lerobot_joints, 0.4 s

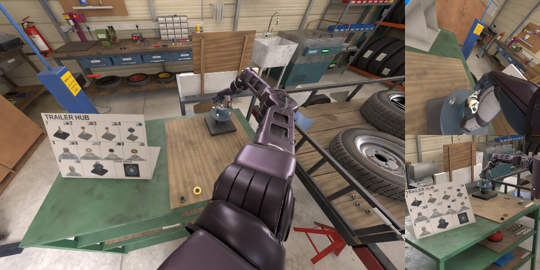R joints -16 82 21 46 117 -70 -52, 347 -637 1032, 2 17 -99, 100 3 3, 26, tips 13 13 91, 13 66 92, 5 36 62, -8 34 56, -18 33 50. Torso joints 742. Base. Head -57 47. Camera 93 -71 1463, 37 -57 -73, -84 -55 0
{"j1.pos": -15.7, "j2.pos": 82.3, "j3.pos": 21.1, "j4.pos": 45.9, "j5.pos": 116.8, "j6.pos": -70.1, "j7.pos": -51.8, "grip.pos": 32, "thumb_x.pos": 13.3, "thumb_y.pos": 12.8, "thumb_z.pos": 90.6, "index_x.pos": 13.4, "index_y.pos": 65.8, "index_z.pos": 91.9, "middle_x.pos": 5.5, "middle_y.pos": 36.3, "middle_z.pos": 62.2, "ring_x.pos": -8.1, "ring_y.pos": 33.9, "ring_z.pos": 55.7, "little_x.pos": -17.8, "little_y.pos": 32.7, "little_z.pos": 49.8, "t1.pos": 742.3, "forward.pos": 0.0, "left.pos": 0.0, "turn_left.pos": 0.0, "pan.pos": -56.9, "tilt.pos": 46.8}

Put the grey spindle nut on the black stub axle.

{"j1.pos": -28.7, "j2.pos": 75.5, "j3.pos": 43.0, "j4.pos": 57.7, "j5.pos": 107.0, "j6.pos": -71.9, "j7.pos": -46.5, "grip.pos": 32, "thumb_x.pos": 13.6, "thumb_y.pos": 12.9, "thumb_z.pos": 90.7, "index_x.pos": 13.5, "index_y.pos": 65.9, "index_z.pos": 91.9, "middle_x.pos": 5.5, "middle_y.pos": 36.5, "middle_z.pos": 62.1, "ring_x.pos": -8.2, "ring_y.pos": 34.0, "ring_z.pos": 55.9, "little_x.pos": -17.4, "little_y.pos": 32.6, "little_z.pos": 49.2, "t1.pos": 742.4, "forward.pos": 0.0, "left.pos": 0.0, "turn_left.pos": 0.0, "pan.pos": -56.8, "tilt.pos": 46.8}
